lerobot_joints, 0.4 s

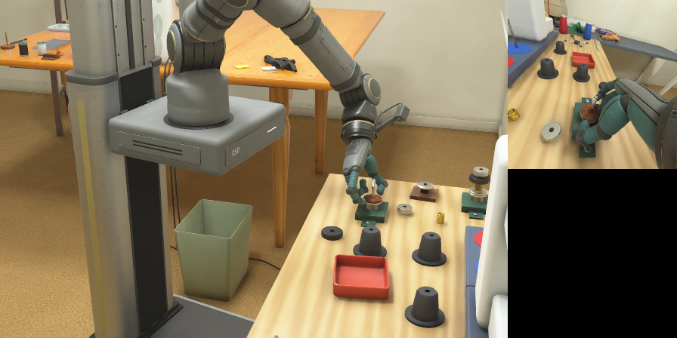R joints 39 49 49 118 79 -73 6, 489 -89 29, 50 -10 -86, -21 -98 0, 29, tips 13 11 91, 13 68 91, 5 37 62. Torso joints 488. Base. Camera 842 -1146 544, -45 80 -38, 87 49 0
{"j1.pos": 38.8, "j2.pos": 48.9, "j3.pos": 49.2, "j4.pos": 118.4, "j5.pos": 78.7, "j6.pos": -73.1, "j7.pos": 6.4, "grip.pos": 36, "thumb_x.pos": 13.2, "thumb_y.pos": 10.6, "thumb_z.pos": 90.6, "index_x.pos": 12.9, "index_y.pos": 68.0, "index_z.pos": 91.2, "middle_x.pos": 5.0, "middle_y.pos": 36.8, "middle_z.pos": 62.2, "t1.pos": 487.6, "forward.pos": 0.0, "left.pos": 0.0, "turn_left.pos": 0.0}

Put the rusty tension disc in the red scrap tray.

{"j1.pos": 38.7, "j2.pos": 49.1, "j3.pos": 49.0, "j4.pos": 118.2, "j5.pos": 78.4, "j6.pos": -73.0, "j7.pos": 6.5, "grip.pos": 28, "thumb_x.pos": 13.2, "thumb_y.pos": 15.5, "thumb_z.pos": 90.6, "index_x.pos": 12.9, "index_y.pos": 63.1, "index_z.pos": 91.2, "middle_x.pos": 5.0, "middle_y.pos": 36.8, "middle_z.pos": 61.9, "t1.pos": 487.6, "forward.pos": 0.0, "left.pos": 0.0, "turn_left.pos": 0.0}
